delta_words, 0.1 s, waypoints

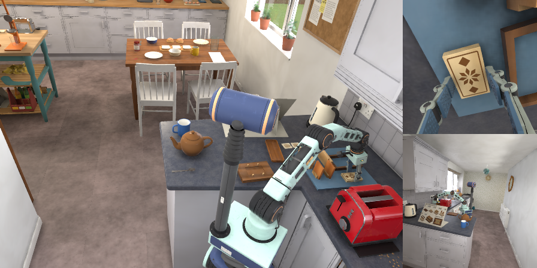R 905 1067 1147, 28 96 5, -17 0 98, 57. Base. Camera 2020, 4 59 80, 100 -7 0

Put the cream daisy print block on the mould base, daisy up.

R up 17 tipaway 0 close 11 B501500500
